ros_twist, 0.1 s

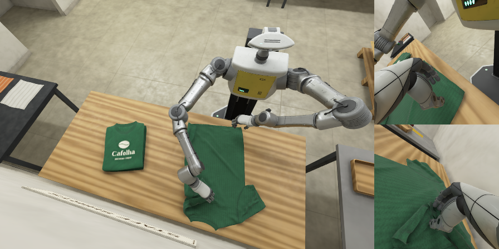R 789 -123 38, 5 10 -99, 39 91 11, 33, tips 15 26 134, 25 75 135, 7 75 136, -11 76 131. L 336 -7 123, 0 0 -100, 19 98 -1, 43, tips 14 -21 134, 25 -80 135, 6 -80 135, -12 -81 131. Base. Camera 939 -128 1220, -42 -18 -89, -28 96 -6

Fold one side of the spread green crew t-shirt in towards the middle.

right_twist: {linear: {x: 0.000, y: 0.002, z: -0.016}, angular: {x: 0.00, y: 0.00, z: 0.00}}
right_gripper: {position: 0.033}
right_thumb: {thumb_x: 0.000, thumb_y: 0.000, thumb_z: 0.000}
right_index: {index_x: 0.000, index_y: 0.000, index_z: 0.000}
right_middle: {middle_x: 0.000, middle_y: 0.000, middle_z: 0.000}
right_ring: {ring_x: 0.000, ring_y: 0.000, ring_z: 0.000}
left_twist: {linear: {x: 0.000, y: 0.000, z: 0.000}, angular: {x: 0.00, y: 0.00, z: 0.00}}
left_gripper: {position: 0.043}
left_thumb: {thumb_x: 0.000, thumb_y: 0.000, thumb_z: 0.000}
left_index: {index_x: 0.000, index_y: 0.000, index_z: 0.000}
left_middle: {middle_x: 0.000, middle_y: 0.000, middle_z: 0.000}
left_ring: {ring_x: 0.000, ring_y: 0.000, ring_z: 0.000}
cmd_vel: {linear: {x: 0.000, y: 0.000}, angular: {z: 0.00}}
